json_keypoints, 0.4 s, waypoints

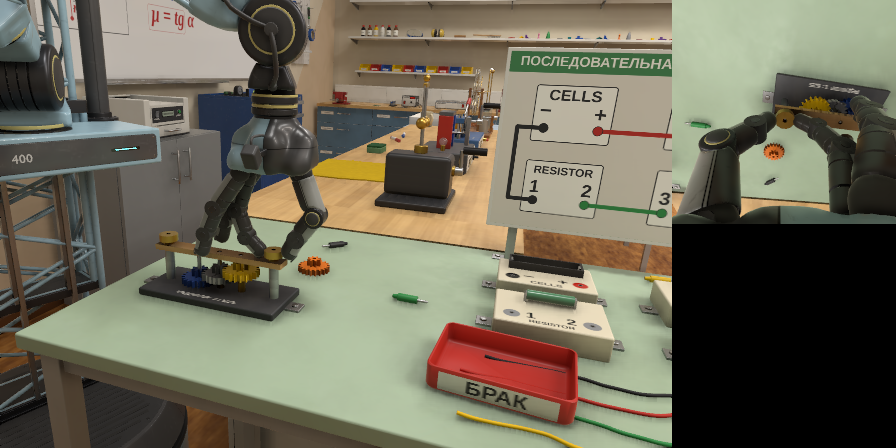R 744 65 914, -1 0 -100, -89 -45 1, 22, tips 0 -22 175, 30 95 176, 0 23 178, -30 95 176. Camera 1235 -384 1148, -62 73 -29, 76 65 3
{"arm": {"points": [745.2, 64.4, 1033.8, 762.9, 74.1, 913.7, 725.8, 55.1, 913.9], "thumb": [0.0, -22.5, 175.0], "index": [30.3, 94.9, 176.5], "middle": [0.0, 22.5, 178.2], "ring": [-30.3, 94.9, 176.4]}}

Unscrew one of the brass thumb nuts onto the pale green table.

{"arm": {"points": [746.3, 63.4, 1035.6, 758.4, 69.8, 915.5, 732.6, 57.7, 915.7], "thumb": [0.0, -23.5, 175.1], "index": [30.3, 94.8, 176.5], "middle": [0.0, 22.5, 179.2], "ring": [-30.3, 94.8, 176.5]}}
